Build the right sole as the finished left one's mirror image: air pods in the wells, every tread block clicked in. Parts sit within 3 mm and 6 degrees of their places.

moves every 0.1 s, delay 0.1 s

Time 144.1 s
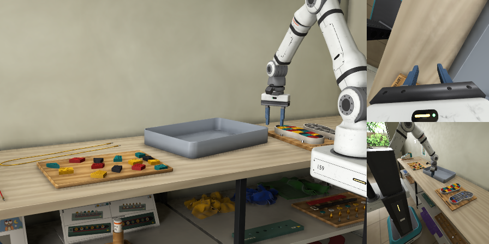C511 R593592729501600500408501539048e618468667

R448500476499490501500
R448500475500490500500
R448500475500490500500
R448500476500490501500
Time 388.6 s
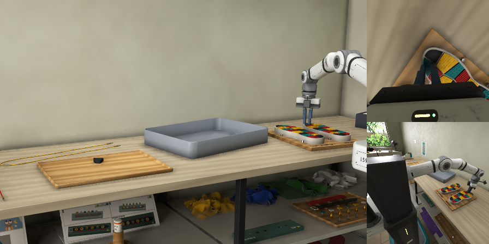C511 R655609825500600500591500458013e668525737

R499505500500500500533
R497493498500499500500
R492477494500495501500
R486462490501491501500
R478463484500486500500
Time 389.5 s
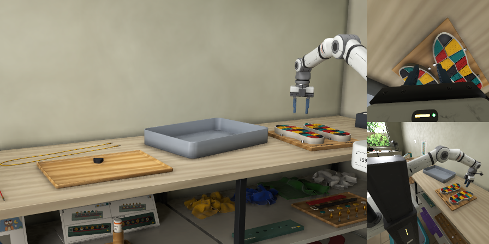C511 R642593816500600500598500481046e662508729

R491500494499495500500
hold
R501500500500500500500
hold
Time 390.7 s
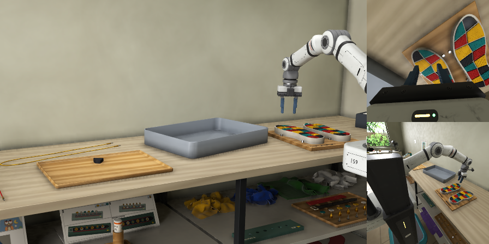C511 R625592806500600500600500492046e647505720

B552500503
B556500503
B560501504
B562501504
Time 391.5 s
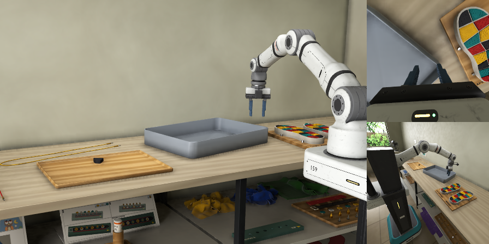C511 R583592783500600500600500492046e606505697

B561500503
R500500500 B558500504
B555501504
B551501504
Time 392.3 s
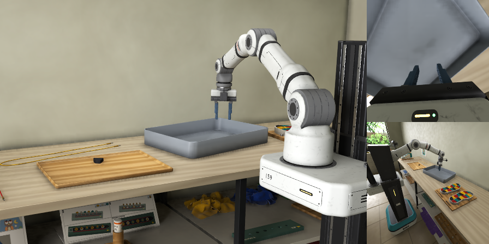C511 R541592760500600500600500493046e564505674

B520500503
B513500503
hold
hold
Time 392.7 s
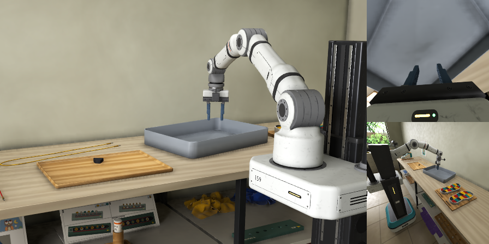C511 R535592756500600500600500493046e559505671

hold
hold
hold
R492500494500499500500 B500500500
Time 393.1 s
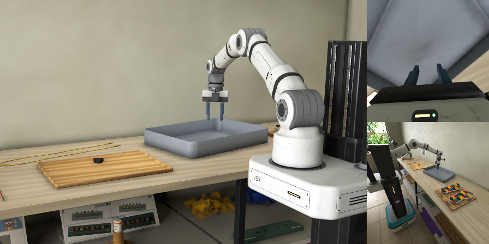C511 R535592756500600500600500493046e559505671

R482500487500498500500
R470499479500494500500
R464499474500490500500
R458499470500486500500
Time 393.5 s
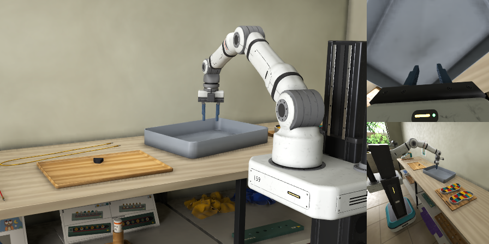C511 R528592751500600500600500497046e556502668

R454500467500483500500
R452500467500481500500
R453500467500480500500
R453499467500481500500
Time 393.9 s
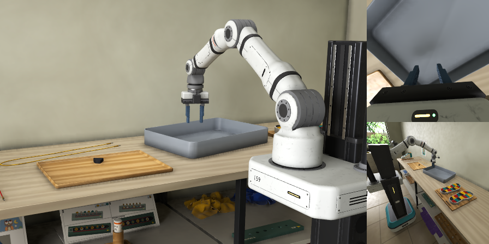C511 R507592737500600500597500523046e544497660

R453500466500481500500
R453500466500481500500
R453500466499480501500
R453500466499481501500
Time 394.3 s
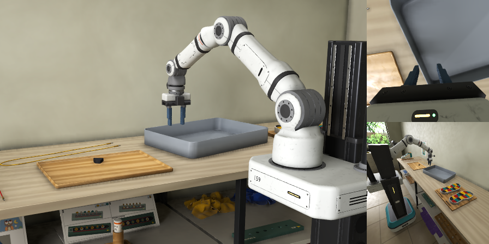C511 R488592724501600500587499549046e535495653

R453500467500481500500
R453500467500481500500
R453500466500481500500
R453500466500481500500
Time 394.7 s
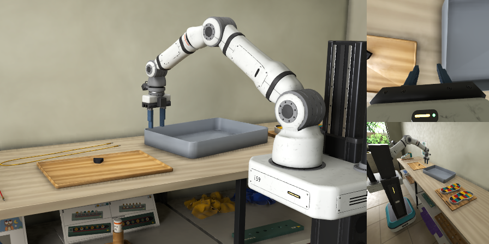C511 R468592710500600500571500571046e525497646

R453499466500481500500
R453500466500481501500
R453501467500480501500
R453502467500480500500
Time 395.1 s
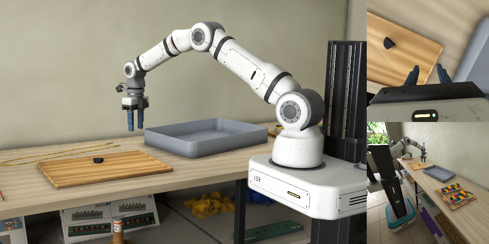C511 R451592698500600500552500586046e517501641

R453504466500481500500
R455511467500481500500
R458517470500481501500
R467525477499481500500
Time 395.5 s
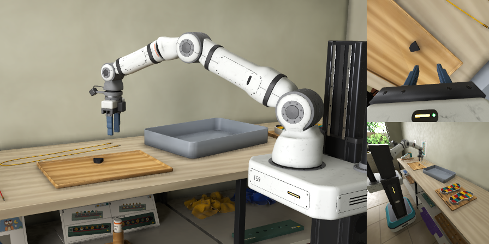C511 R430595683501600500522499597046e504515634

R477527484499482500500
R488525492500485501500
R494519496500489501500
R498513499500494501500
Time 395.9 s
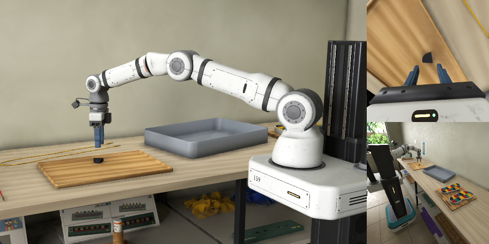C511 R421605678501600500501500600046e500524632

R499509500500497500500
hold
hold
hold
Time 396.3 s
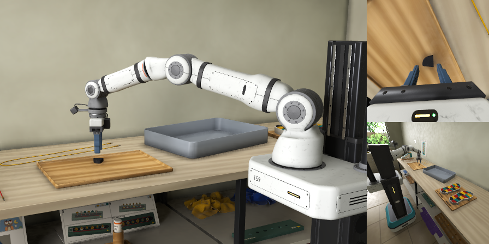C511 R421609677500600500495500600046e499526633

hold
R501507500
R501515500
R501519500
R500517500
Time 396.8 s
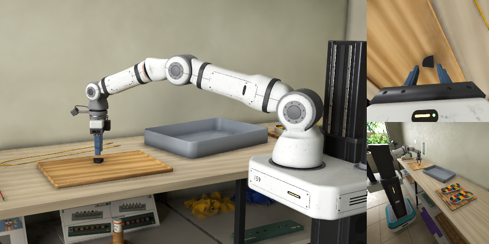C511 R421611677500600500495500600046e499527633

R501512500
R500508500
hold
hold
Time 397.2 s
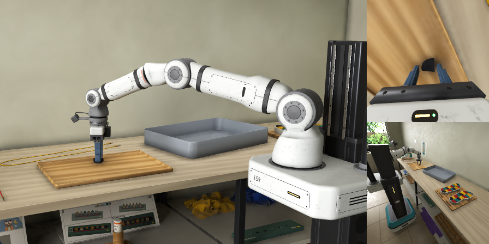C511 R421617677500600500495500600046e498531633

hold
R501500500500500500485
hold
hold
hold
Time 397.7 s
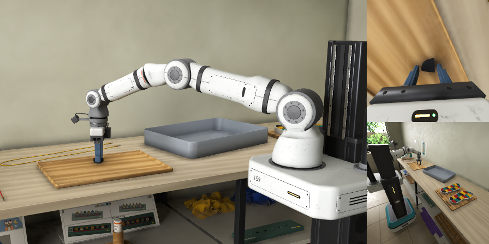C511 R421617677500600500495500600046e498530633

hold
R500499500500500500495
hold
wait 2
R500489501
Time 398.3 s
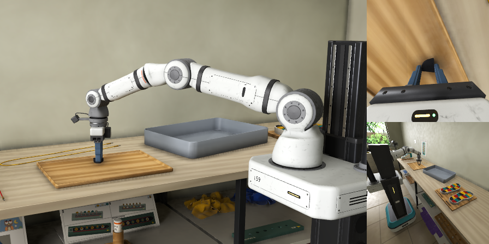C511 R421617677500600500495500600034e498530633

R502476502500501501500
R506461505500505501500
R513455508500510500500
R521456515500515499500
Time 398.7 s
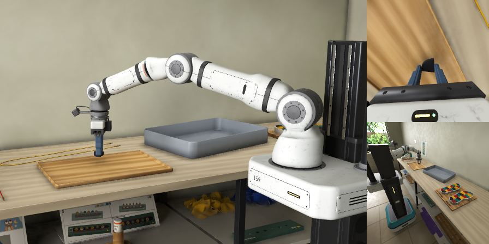C511 R423606679499600500499500600034e501520633

R529464520500518499500
R536475526500520500500
R537486527500519500500
R525494518500513500500
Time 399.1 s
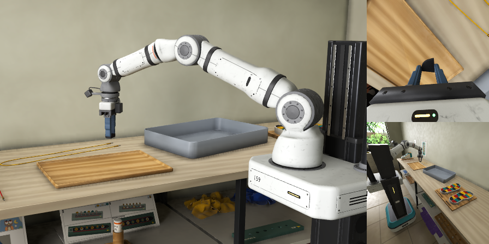C511 R435593687499600500525500597034e510507637

R510498507
hold
hold
hold
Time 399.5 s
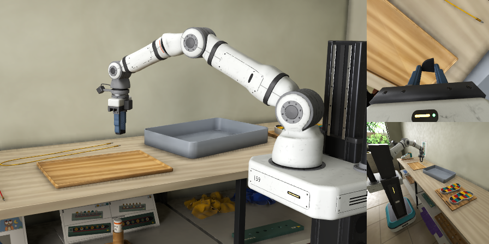C511 R440592690500600501533500595034e512505637

B497500500
B492500500
B485500500
B479500500
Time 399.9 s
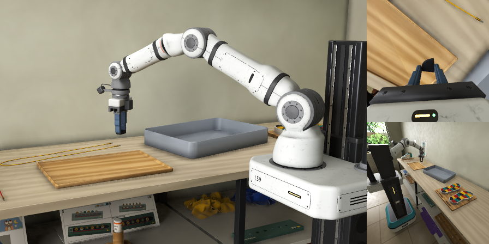C511 R441592691500600501532499595034e513505638

B473500500
B468500500
B462500499
B457500499
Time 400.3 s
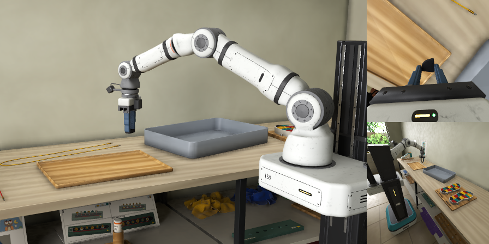C511 R450592696500600501532500595034e522505643

B453500499
B449500499
B445500499
B442500499
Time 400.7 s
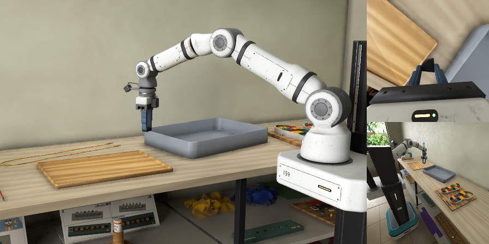C511 R466592705500600501532500595034e538505653

B439500499
B438500498
B437500498
B437501498
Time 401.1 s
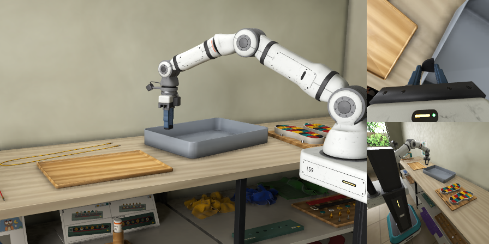C511 R491592719500600500532500595034e565505668

B438501498
R500500500 B439501498
B440501499
B443501498
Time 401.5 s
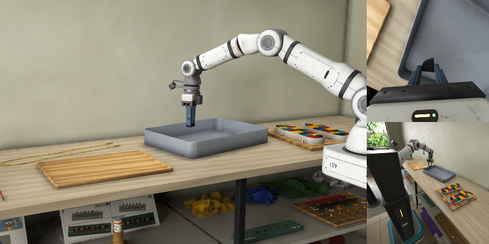C511 R510592730500600500533500595034e582505677

B446500499
B449500500
B453500500
B458500500
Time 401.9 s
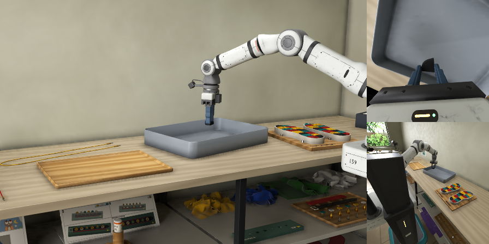C511 R530592742500600500533500594034e602505689

B464500500
B469500500
B474500500
B480500500
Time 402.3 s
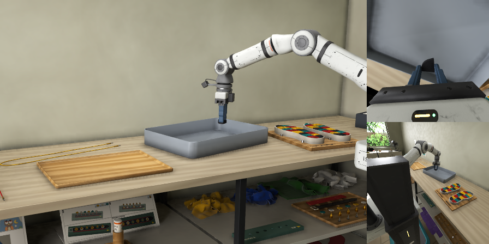C511 R544592750500600500533500594034e615505696

B487500500
hold
hold
hold
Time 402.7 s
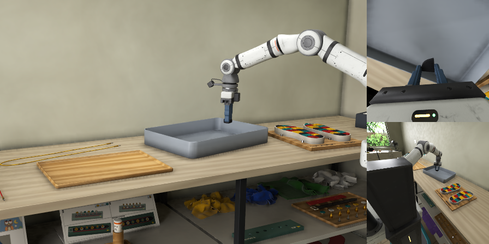C511 R549592753500600500533500594034e620505699

hold
R506500504500501500500
R513500509500502500500
R524499517500506500500
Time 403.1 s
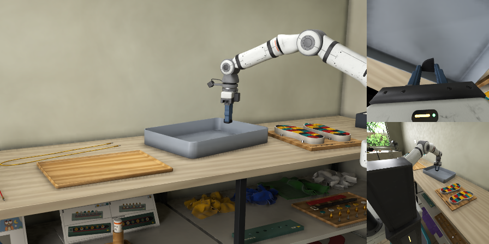C511 R550592753500600501534500594034e622504700

R531499522500510500500
R534500524499514500500
R534500525500517500500
R534500525500519500500
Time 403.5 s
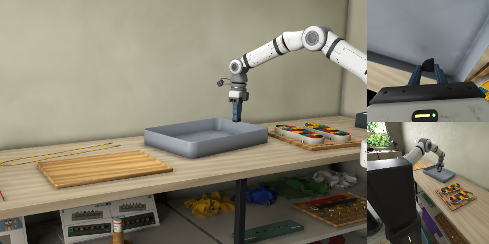C511 R561592761499600500545500589034e627500703

R535499524500519500500
R535500524500519500500
R534500525500519499500
R532499523500520499500
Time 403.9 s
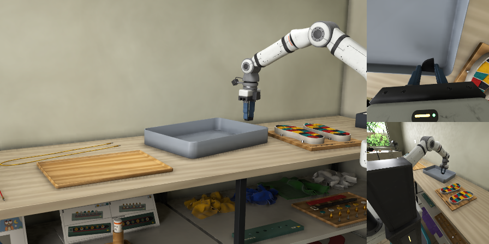C511 R575592771499600500567500574034e634497708

R530500522500520500500
R531500522500519500500
R533500524500519500500
R534500524500519500500
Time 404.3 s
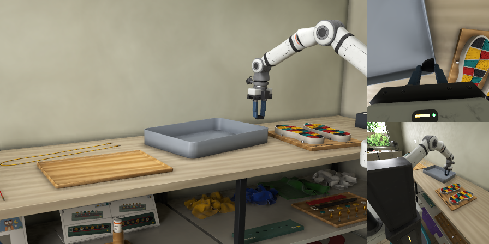C511 R590592781500600500587500549034e642495713

R534500524500519500500
R534499524500519500500
R534500525500519500500
R535500525500519500500
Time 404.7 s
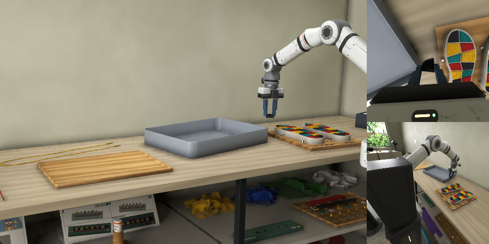C511 R602592790500600500596500527034e648495717

R535500524500519499500
R534499524500520499500
R534500524500519500500
R534500524500519500500
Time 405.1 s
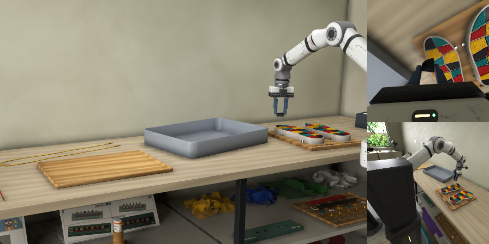C511 R617592799500600500600500499034e654497722

R534500524500519500500
R534499524500519500500
R534500524500519500500
R534500525501519500500
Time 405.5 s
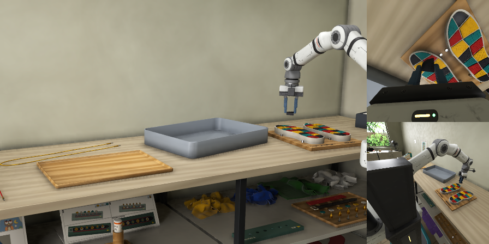C511 R631592809500600500596500472034e661500727

R534501524500519500500
R534502525500519500500
R534505524500520500500
R533510524500519500500
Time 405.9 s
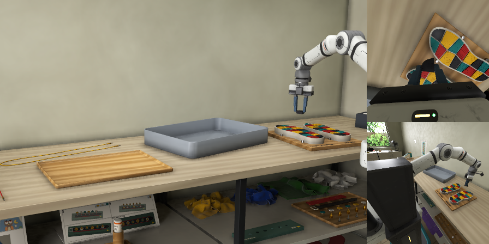C511 R645592819500600500585500447034e668506733

R531513522500519500500
R525517518501519500500
R517519512501518500500
R509517506500515500500
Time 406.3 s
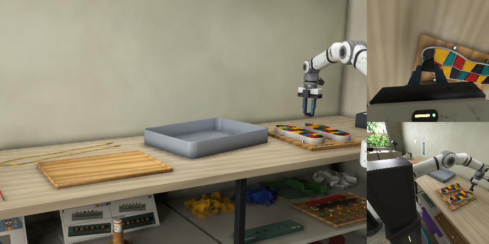C511 R658597828500600500567500426034e674516739

R504514503500511500500
R502510501500506500500
R501505501500503500500
R500502501
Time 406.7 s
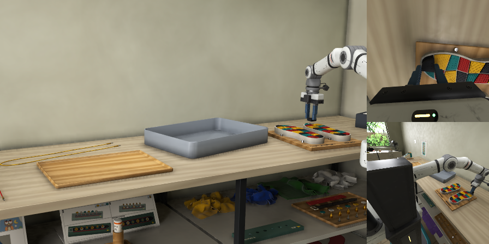C511 R660604830500600500554500416034e676521741

hold
hold
hold
R500503500
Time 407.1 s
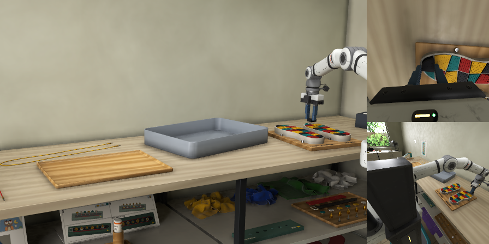C511 R660604830500600500553500415034e676522741

R500506500
R501507500
R500506500
R500506500
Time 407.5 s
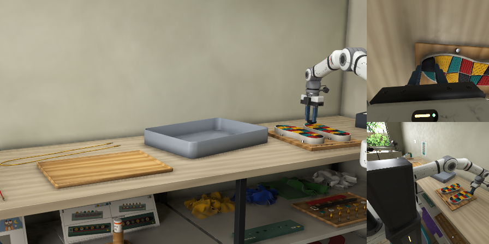C511 R661606830500600500553500415034e676523741

R500506500
R500504500
hold
hold
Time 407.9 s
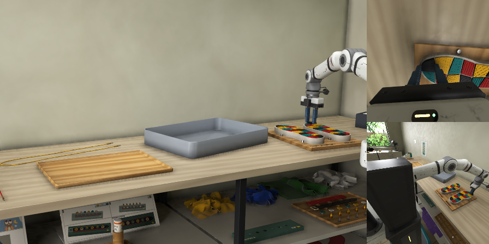C511 R661609830500600500553500415034e676524742

hold
R500500499500501500510
R500500499500501500506
R500500499500500500500
hold
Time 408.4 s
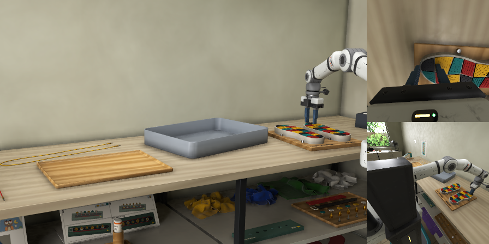C511 R661609830500600500553500415040e675524742

R501499501
R503497502
R503497502
R502498501
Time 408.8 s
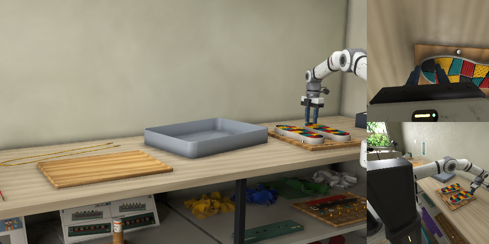C511 R662608830500600500553500415040e676524742

hold
hold
R501500500500500500473
R501500499
R501503499
